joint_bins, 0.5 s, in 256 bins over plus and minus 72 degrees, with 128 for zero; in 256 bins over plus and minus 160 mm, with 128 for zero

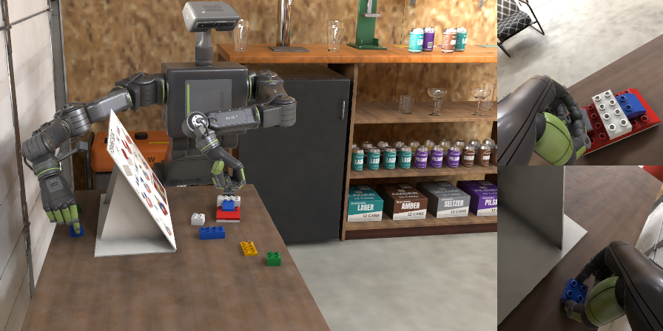R joints 74 50 -63 40 99 -62 -24, 627 -456 763, -4 24 -97, 99 17 0, 16, tips 15 24 124, 15 64 125, 7 45 62, -10 42 56, -22 42 51. L joints 86 -4 -92 76 55 -113 157, 526 -33 784, 33 -11 -94, -25 -97 2, 0, tips 18 -39 103, 19 -53 104, 6 -43 74, -10 -40 66, -21 -39 60. Torso joints 243. Base. Camera 2080 -419 1382, -92 26 -31, 27 96 2

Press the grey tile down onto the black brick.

128 128 128 128 128 128 128 2 128 128 128 128 128 128 128 128 128 128 128 128 128 128 128 130 129 128 130 131 129 130 24 128 131 130 128 124 129 128 128 128 128 128 128 128 128 128 127 128 128 128
